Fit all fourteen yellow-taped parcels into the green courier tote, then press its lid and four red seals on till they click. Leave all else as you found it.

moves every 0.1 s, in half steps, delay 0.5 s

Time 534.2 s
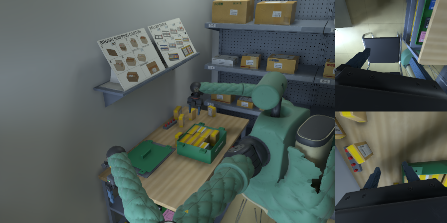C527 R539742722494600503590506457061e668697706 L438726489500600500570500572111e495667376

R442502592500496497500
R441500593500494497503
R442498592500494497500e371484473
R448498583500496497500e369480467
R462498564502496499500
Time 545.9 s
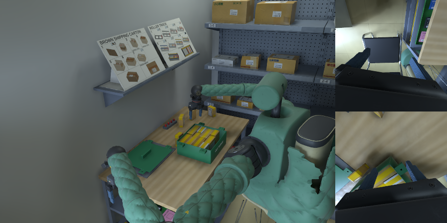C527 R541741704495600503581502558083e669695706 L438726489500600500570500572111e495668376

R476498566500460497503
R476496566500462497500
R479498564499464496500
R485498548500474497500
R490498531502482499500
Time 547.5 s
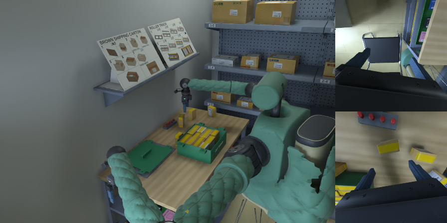C527 R528742738500600500526500597093e650693707 L438726489500600500570500572111e495667376

R474566508e455524492
R488552504
R498534501
R503514500
hold
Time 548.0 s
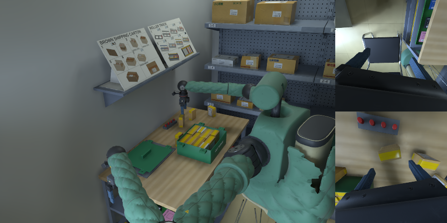C527 R521750740500600500527500596093e642697706 L438726489500600500570500572111e495667376

hold
R502496499500500500464
hold
hold
R503498500
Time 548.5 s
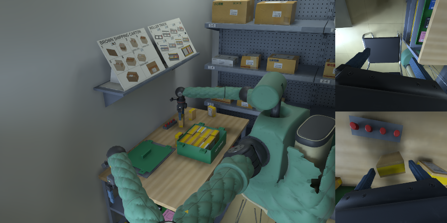C527 R518760741500600500527500596093e640700705 L438726489500600500570500572111e495667376

hold
hold
hold
hold
R502482499
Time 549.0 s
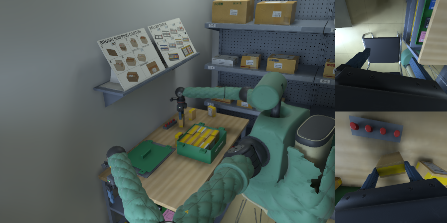C527 R518760741500600500527500596069e640700705 L438726489500600500570500572111e495667376

R502462499
R503428500
R504404499
R506384498e487454502
R509388491e487452502
R522402475502502499500e507458503
R538428454502504499500
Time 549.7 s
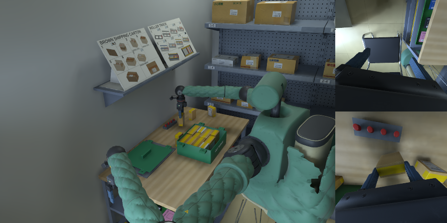C527 R518754741500600500527500596069e640698705 L438726489500600500570500572111e495667376

R557458431503508498500
R568484416503508498500
R572498408503508498500e566506503
R574500407503510498500e564504501
R573502405502510496500e556504500
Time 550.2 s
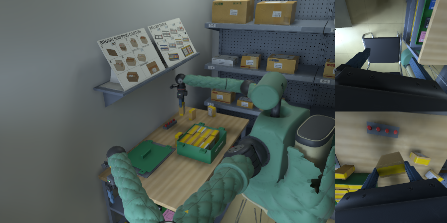C527 R521729736500600501528499596069e645687706 L438726489500600500570500572111e495667376

R573504405502510496500e555506498
R572504408502510496500e549504497 Le487508509
R572502408503510498500e544502496
R572504408503508498500e541506496
R572500408503508498500e538502495
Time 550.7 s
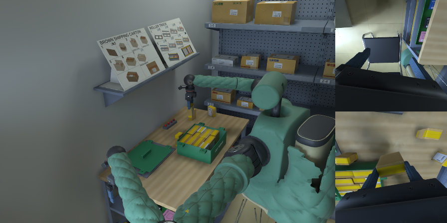C527 R538727713502600506536494593069e663687707 L438726489500600500570500572111e495667376

R575502406503510498500e540504494
R574500404503510498500e535500495 Le489504505
R573500405503510498500e534498496
R572504408503508498500e523502494
R568500413503508498500e518500495
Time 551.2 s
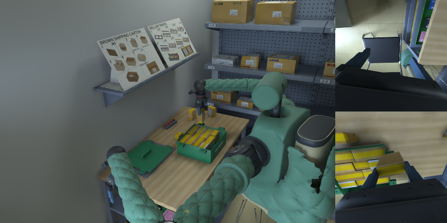C527 R554728692505599509542490590069e675687706 L438726489500600500570500572111e495667376

R565500418503508498500e515498497 Le489504508
R551504437502508499500
R533500457
R518498477
R509500491
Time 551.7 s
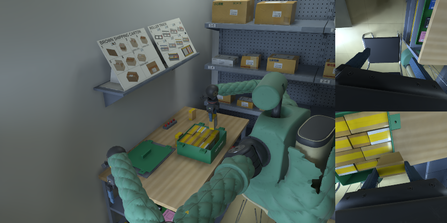C527 R574728666507599513550485586069e687686704 L438726489500600500570500572111e495666376

hold
hold
hold
R503498498502500499500
hold
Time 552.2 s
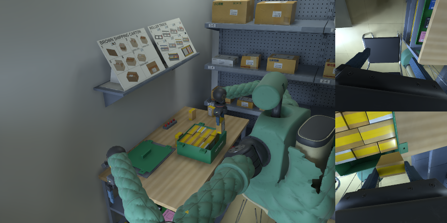C527 R581729656508599514552484584069e689687704 L438726489500600500570500572111e494667376

hold
hold
R504510502
R504526502
R504552502
R503568500
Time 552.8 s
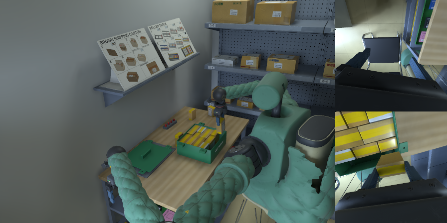C527 R581729656509599514552483584069e689687704 L438726489500600500570500572111e494667376

R503578500
R503580500e499530498
R504574502e504524499
R508566504
R508546504
R505528504498500501510
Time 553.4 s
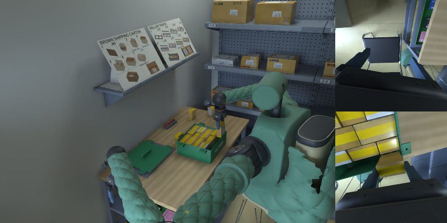C527 R581741656509599514552483584069e690693703 L438726489500600500570500572111e494667376

R503512500498500501506
R503502500
hold
hold
hold
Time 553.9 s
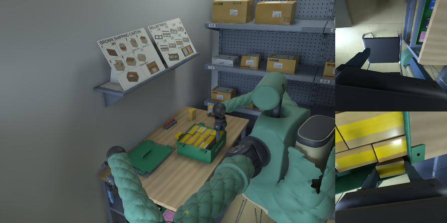C527 R582757657509599514552483584069e692698702 L438726489500600500570500572111e494668376

R504482499
R503462500
R501434504
R498416511
R491426536500502503500
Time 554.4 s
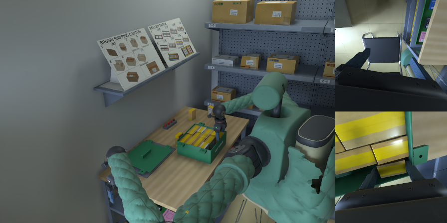C527 R582758657509599514552484584075e692698702 L438726489500600500570500572111e494668376

R481450567500502503503
R474478592497502502500e504484499
R470490607497504502500
R469498609495504503500
R467502613497504502500
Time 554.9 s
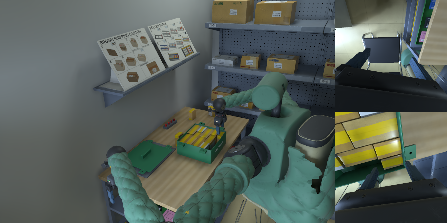C527 R581743660508599513553484583075e693693702 L438726489500600500570500572111e494668376

R466500612498502504500
R466500612498502504504
R468500611496504505500e470500506
R467500613498504504505e464498508
R468500611498504504500e460500509
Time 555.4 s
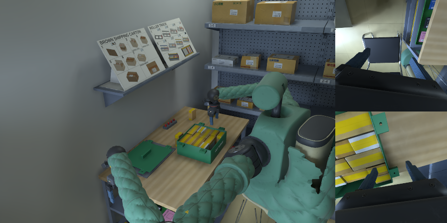C527 R574741683507599510555488583078e694691702 L438726489500600500570500572111e494668376

R468500611498502504500e455506509
R468500611498502504500e452508509
R467500613498504504503e444504510
R465500610498504504500
R468500611498504504500
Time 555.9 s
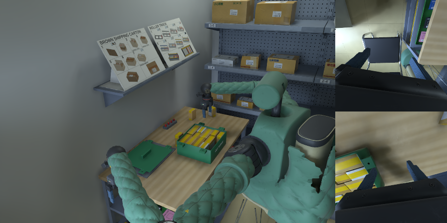C527 R565741712504600506558492581083e690691703 L438726489500600500570500572111e495667376

R469498605498502504500
R471500601498502504500
R476500578500502503500
R485498552500502503503e449496504
R494498523
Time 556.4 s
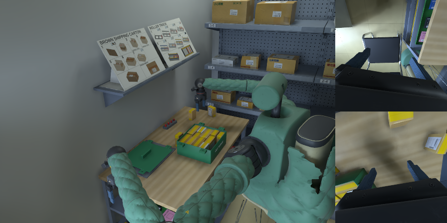C527 R555741743501600502561498580086e676692706 L438726489500600500570500572111e495668376

R500496510
R503498500502500499500
hold
hold
hold
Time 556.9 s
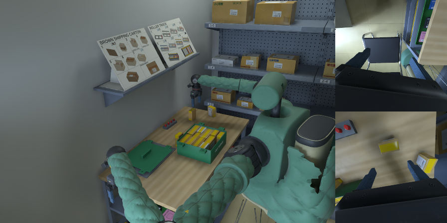C527 R550742761499600499562501579089e665691707 L438726489500600500570500572111e495667376

hold
hold
R498506504
R488518511
R477536519
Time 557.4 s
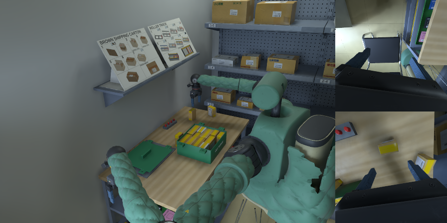C527 R550742761500600500562500579089e665691707 L438726489500600500570500572111e495667376

R468550525
R470562523
R478566518500502500500
R492552510501502502500
R500534503
R504514502
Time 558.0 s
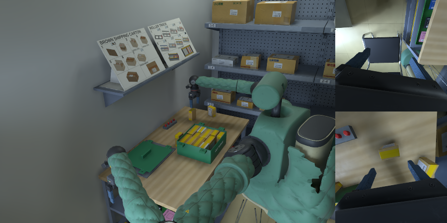C527 R545748765500600500562500579089e658694707 L438726489500600500570500572111e495667376

hold
hold
R502498499500500500462
hold
hold
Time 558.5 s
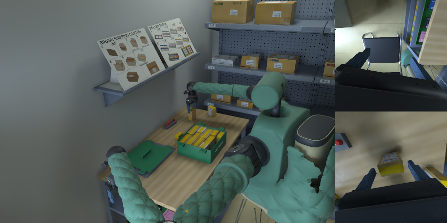C527 R542760767500600500562500578089e654700706 L438726489500600500570500572111e495667376

hold
hold
hold
hold
hold
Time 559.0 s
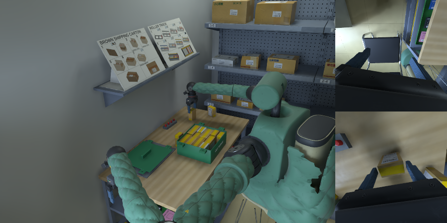C527 R542760767500600500562500578064e653700706 L438726489500600500570500572111e495667376

R503482500
R503462500e488480501
R503428500
R503404498
R502386496
R505390489
R510404469e500462503
R517426444502498499500
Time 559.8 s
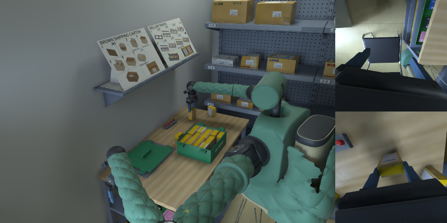C527 R542756767500600500562500578063e654696707 L438726489500600500570500572111e495667376

R525458417
R529484399503498498500
R529498389502496496500
R530500386502496496500e542504497
R531502388500498497500e539500497
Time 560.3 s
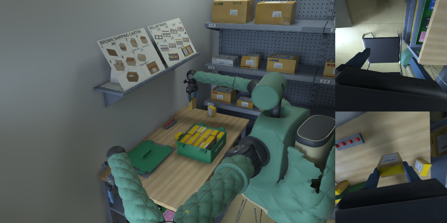C527 R542732764500600500562500578063e656688707 L438726489500600500570500572111e495667376

R531502388502498499500
R530500386502496499500
R531502388502496496500
R530502383
R530502386500498497500e513504498
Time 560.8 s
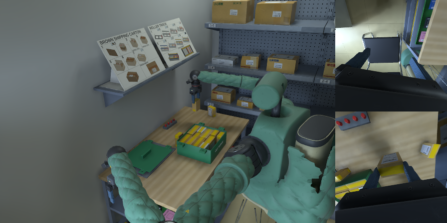C527 R549727737502600504560495580063e672686706 L438726489500600500570500572111e495667376

R529502389502498499500e506498498
R529502389503496498500e504498499
R529502389502496496500e496502501 Le489508508
R532502385502498496500e490500502
R532504385502498496500 Le489516508
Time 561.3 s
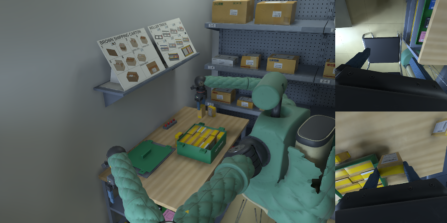C527 R556728708504600507558492581063e681687705 L438726489500600500570500572111e495667376

R529500384e481504504
R528498387502496499500e471504503
R532506385502496496500
R530500393
R526500398500498497500
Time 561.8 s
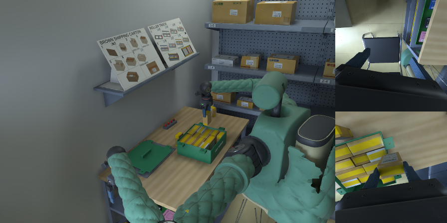C527 R563729679506599511556488582063e681686705 L438727489500600500570500572111e495669376

R521500422502498499500
R514500451
R510498476
R506498488
hold
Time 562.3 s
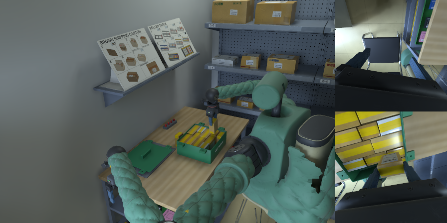C527 R569729654508599513554485583063e676687706 L438726489500600500570500572111e495667376

hold
hold
hold
hold
R503510500
